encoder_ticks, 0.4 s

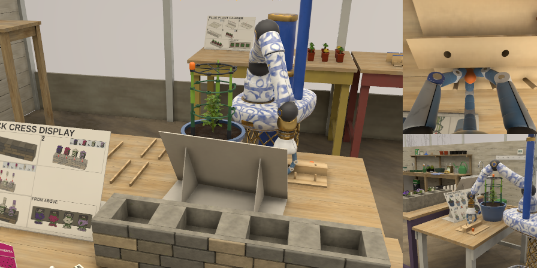R joints -29 50 15 102 -21 31 -23, 415 305 23, -1 1 -100, 17 99 1, 15, tips 0 -16 146, 14 8 147, -13 7 145. Torso joints 482. Base. Camera 1744 838 769, -76 -53 -39, -57 82 0
1724,2614,2223,3207,1803,2405,1787,15,0,-16,146,14,8,147,-13,7,145,482,0,0,2048

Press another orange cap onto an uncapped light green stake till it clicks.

1751,2524,2258,3229,1831,2475,1767,0,0,-3,140,-3,-2,137,1,0,137,482,0,0,2048
